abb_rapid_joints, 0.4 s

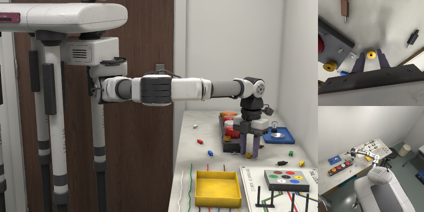R joints 48 100 -94 102 -82 85 -12, 744 26 881, 0 -1 -100, 92 -40 0, 36. Torso joints 595. Base. Camera 906 -1405 1389, -31 92 -24, 95 32 0
MoveAbsJ [47.8,99.7,-93.6,102.3,-81.6,85.3,-12.4], vmax, fine, tool0;
g_MoveTo 35.7;
Set_torso [594.7];
Set_base [0.0,0.0,0.0];

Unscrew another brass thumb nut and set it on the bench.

MoveAbsJ [48.6,105.1,-89.0,102.6,-75.2,88.4,3.6], vmax, fine, tool0;
